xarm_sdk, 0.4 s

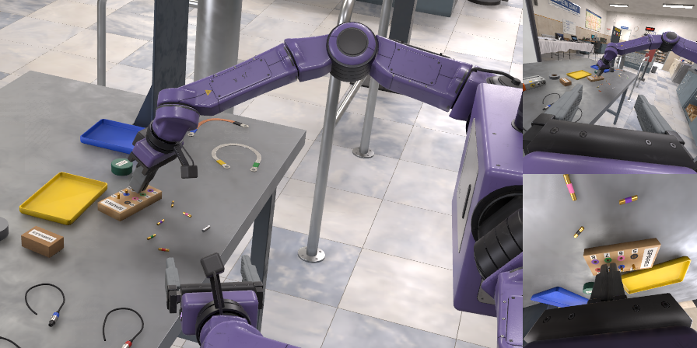R 725 -186 39, 39 -17 -90, 39 92 0, 4. L 481 279 197, 35 -93 -7, -93 -36 1, 94. Camera 285 1258 894, 12 -87 -48, -98 -18 9
right.set_servo_cartesian([725.1, -186.5, 39.1, -179.8, 25.3, 157.1])
right.set_gripper_position(36)
left.set_servo_cartesian([480.8, 279.2, 197.1, 174.4, -86.0, -63.6])
left.set_gripper_position(850)

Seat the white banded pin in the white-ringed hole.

right.set_servo_cartesian([720.2, -184.6, 38.9, -179.8, 25.3, 157.1])
right.set_gripper_position(0)
left.set_servo_cartesian([480.7, 279.0, 197.4, 174.6, -86.0, -63.9])
